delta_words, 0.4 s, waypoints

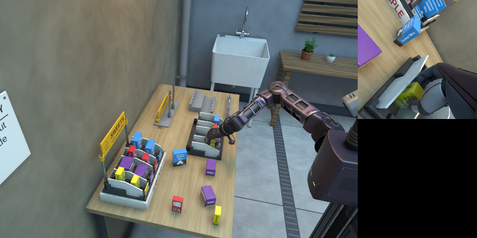R 209 896 1032, 6 97 25, -98 1 18, 19, tips 13 22 104, 21 53 105, 5 53 105, -8 35 48, -18 34 44. Base. Camera 965, 2 58 81, 100 -4 0

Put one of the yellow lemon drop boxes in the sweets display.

R down 2 tipaway 0 open 5t500496500i500503500m500503500r500500501l500500500 B500500500
